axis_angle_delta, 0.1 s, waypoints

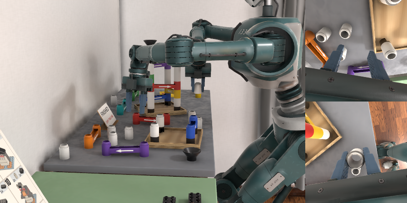R 284 -219 135, 0 -35 -94, -100 0 0, 31. L 512 128 119, 7 14 -99, -88 48 1, 52. Base. Camera 269 1616 486, 12 -97 -22, -99 -12 -1

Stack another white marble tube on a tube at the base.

right position: 0.4 9.2 3.8; rotation: 0.69 -0.18 -0.70 0.7; gripper: 0.0
left position: 6.1 5.1 -3.6; rotation: -0.30 0.06 0.95 23.9
base: -0.1 0.0 0.0
